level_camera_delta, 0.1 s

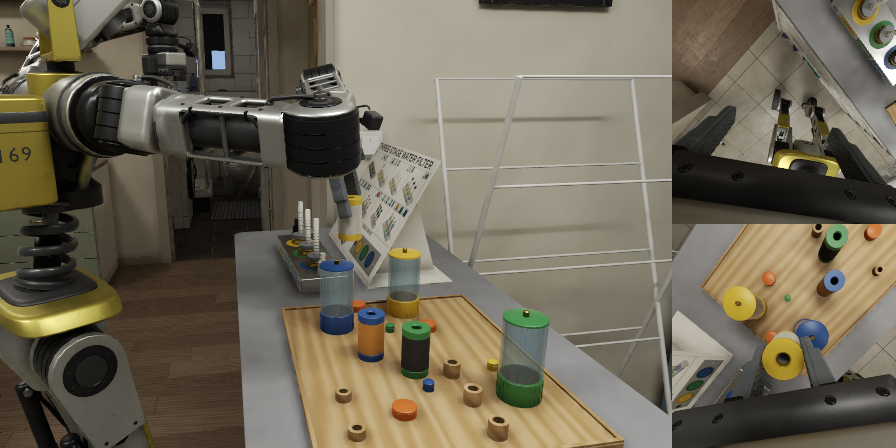R 25 202 887, 23 97 -12, -43 -1 -90, 40. L -379 53 1236, 0 100 0, 71 0 -70, 110. Base. Camera 414, 0 25 97, 100 0 0

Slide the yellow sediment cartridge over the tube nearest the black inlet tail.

R501499536501481499495 L500500500
